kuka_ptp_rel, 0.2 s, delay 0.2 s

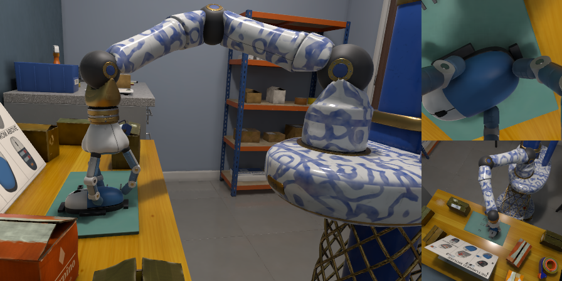R joints 52 71 65 92 -67 67 -88, 545 -106 44, -5 2 -100, -46 89 4, 57, tips 0 -37 146, 28 15 145, -36 20 146. Torso joints 513. Base. Camera 565 529 312, -35 -91 -23, -94 35 6

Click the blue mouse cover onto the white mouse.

GRIP(61.9)
SET_thumb({thumb_x 0.0, thumb_y -3.8, thumb_z 0.2})
SET_index({index_x 3.3, index_y 1.0, index_z 0.1})
SET_middle({middle_x -3.6, middle_y 3.7, middle_z 0.2})
